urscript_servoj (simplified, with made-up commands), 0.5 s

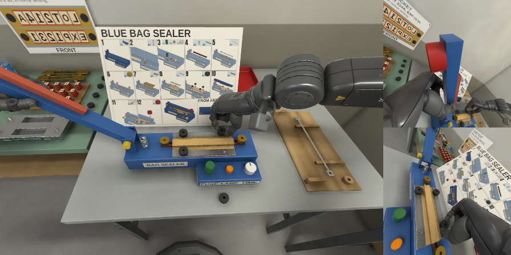R joints 132 51 -120 124 -92 41 -153, 450 -115 87, 1 0 -100, 66 75 1, 9, tips 15 30 124, 15 63 126, 7 45 63, -10 42 56, -22 42 51. L joints 97 97 -83 117 164 -36 11, 432 269 243, -3 -99 -17, -100 3 0, 16, tips 15 -25 124, 15 -66 126, 6 -45 62, -10 -43 55, -22 -41 51. Torso joints 172. Base. Head -4 40. Camera 166 -5 446, 64 -5 -77, -7 -100 1
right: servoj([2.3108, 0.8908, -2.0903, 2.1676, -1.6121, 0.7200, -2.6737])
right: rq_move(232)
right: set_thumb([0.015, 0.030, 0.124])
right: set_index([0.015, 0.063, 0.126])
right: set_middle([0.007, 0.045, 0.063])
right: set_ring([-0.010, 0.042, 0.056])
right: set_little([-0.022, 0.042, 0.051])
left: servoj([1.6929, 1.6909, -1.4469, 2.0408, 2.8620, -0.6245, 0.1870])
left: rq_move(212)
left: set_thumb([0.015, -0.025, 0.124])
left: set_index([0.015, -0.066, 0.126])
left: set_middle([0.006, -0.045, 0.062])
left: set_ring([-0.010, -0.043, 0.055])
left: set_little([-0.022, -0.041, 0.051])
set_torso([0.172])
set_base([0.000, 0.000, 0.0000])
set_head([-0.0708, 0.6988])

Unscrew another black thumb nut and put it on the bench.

right: servoj([2.2943, 0.8411, -2.0323, 2.2618, -1.9174, 0.9451, -2.0194])
right: rq_move(221)
right: set_thumb([0.015, 0.027, 0.125])
right: set_index([0.015, 0.066, 0.126])
right: set_ring([-0.010, 0.041, 0.056])
left: servoj([1.6938, 1.6913, -1.4434, 2.0403, 2.8591, -0.6278, 0.1934])
left: rq_move(252)
left: set_thumb([0.017, -0.040, 0.121])
left: set_index([0.017, -0.051, 0.122])
left: set_little([-0.021, -0.041, 0.051])
set_base([0.000, 0.000, 0.0001])
